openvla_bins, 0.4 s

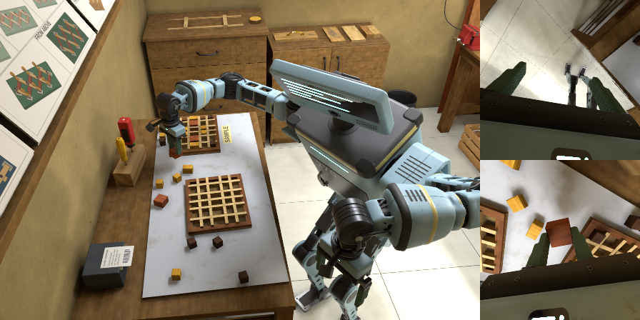R -258 -45 1585, 2 78 63, -69 -44 57, 38. L 230 283 919, 3 78 63, -58 -50 64, 110. Base. Camera 1057, -3 -78 -63

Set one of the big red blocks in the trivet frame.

166 149 94 127 85 92 65 128 128 128 128 128 128 255 128 128 128
